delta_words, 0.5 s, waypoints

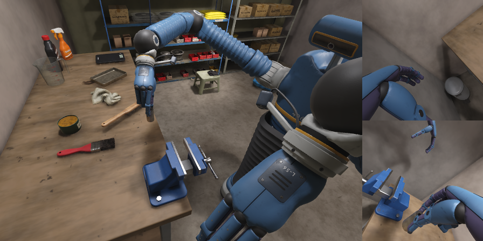R -100 400 509, -1 98 -20, 1 -20 -98, 13, tips 16 22 146, 14 63 142, 6 38 69, -9 35 58. L 104 315 115, 0 100 0, 82 0 57, 116, tips 15 27 139, 23 -111 142, 6 -111 142, -10 -112 137. Camera 1506, 2 66 75, 100 -3 0

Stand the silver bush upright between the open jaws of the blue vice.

R right 129 down 21 near 136 ccw 20 tipright 1 close 13t498515499i503479492m500500497r500499500 L right 1 near 1 tipaway 0
